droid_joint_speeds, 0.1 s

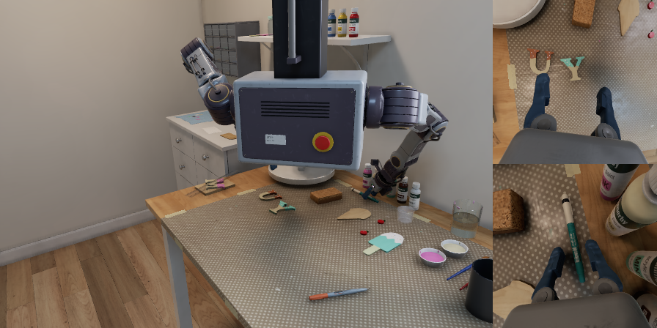R joints 72 26 45 58 -1 -10 93, 496 -171 23, 39 45 -80, 75 -67 0, 32. L joints 131 38 13 133 8 10 103, 322 182 196, 25 -36 -90, -82 -57 0, 72. Torso joints 631. Base. Camera -910 -181 694, 88 32 -36, 32 -94 -5

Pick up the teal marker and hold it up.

[-0.01, -0.03, 0.01, -0.03, 0.00, 0.00, 0.01, 0.56, 0.01, 0.01, -0.01, -0.01, 0.00, -0.01, -0.01, 0.00, 0.000, 0.000, 0.000, 0.00]
